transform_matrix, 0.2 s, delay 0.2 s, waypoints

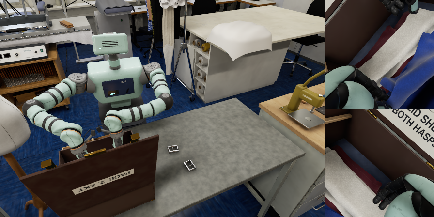R 596 -187 142, -28 10 -96, 95 15 -26, 27, tips 12 20 105, 18 59 106, 3 59 105. L 512 -65 105, -31 -3 -95, -94 -11 32, 0, tips 12 -31 106, 18 -42 105, 4 -41 106. Base. Camera 1261 -24 935, -77 20 -61, 27 96 -2
right matrix: -0.121 0.953 -0.277 0.596 0.983 0.154 0.101 -0.187 0.139 -0.260 -0.956 0.142; gripper: 0.027; thumb: 0.012 0.020 0.105; index: 0.018 0.059 0.106; middle: 0.003 0.059 0.105
left matrix: 0.117 -0.942 -0.314 0.512 -0.993 -0.113 -0.031 -0.065 -0.006 0.315 -0.949 0.105; gripper: 0.000; thumb: 0.012 -0.031 0.106; index: 0.018 -0.042 0.105; middle: 0.004 -0.041 0.106
base: 0.000 0.000 0.000

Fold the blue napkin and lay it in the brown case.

right matrix: -0.111 0.953 -0.280 0.596 0.984 0.144 0.100 -0.187 0.136 -0.265 -0.955 0.143; middle: 0.004 0.060 0.104
left matrix: 0.117 -0.944 -0.309 0.514 -0.993 -0.112 -0.033 -0.065 -0.003 0.311 -0.951 0.112; thumb: 0.019 -0.072 0.080; index: 0.014 -0.016 0.090; middle: 0.004 -0.027 0.097
